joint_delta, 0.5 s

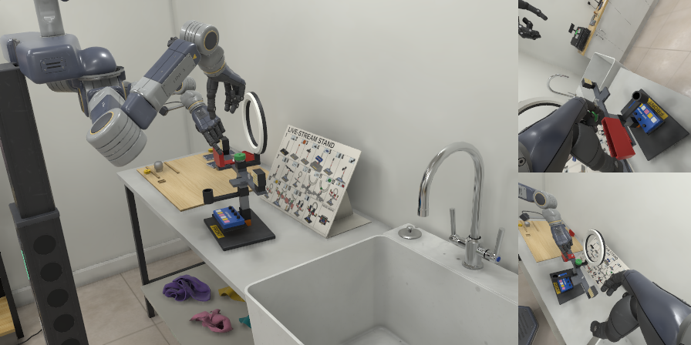R joints 97 87 -55 110 114 -88 -4, 348 -331 494, -8 16 -98, 90 43 0, 55, tips 15 12 124, 23 82 126, 6 82 125, -10 40 66, -22 39 59. L joints 37 66 -85 96 82 -58 -55, 472 8 282, 34 -7 -94, 18 98 -1, 62, tips 15 5 124, 15 -99 125, 6 -44 74, -10 -41 64, -22 -39 59. Torso joints 741. Base. Camera -232 -1545 828, 45 82 -36, 86 -51 -8

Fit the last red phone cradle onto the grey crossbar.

R500500500500500500500501t500500500i500500500m500500500r500500500l500500499 L509533535547516462545501t500500500i500500500m500500500r500501502l501500501 B500500500
